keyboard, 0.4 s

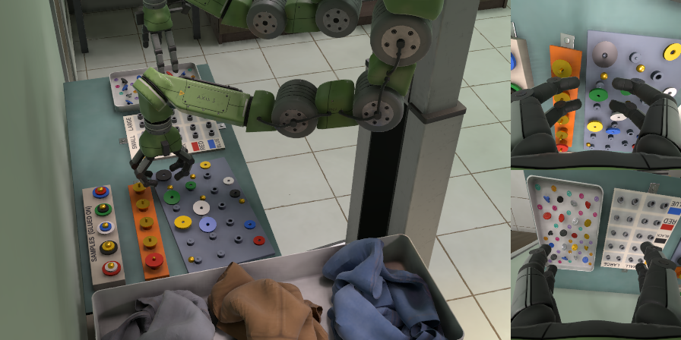R -248 1010 1659, 0 100 0, 38 0 -92, 126, tips 18 -74 147, 18 74 147, -18 74 147, -18 -74 147. L -212 1124 1292, 0 100 -2, 91 0 41, 41, tips 18 28 131, 18 -29 130, -18 -28 131, -18 28 130. Base. Camera 1174, 0 65 76, 100 0 0

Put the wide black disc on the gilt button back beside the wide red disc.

L> a1 f2 w26 q1
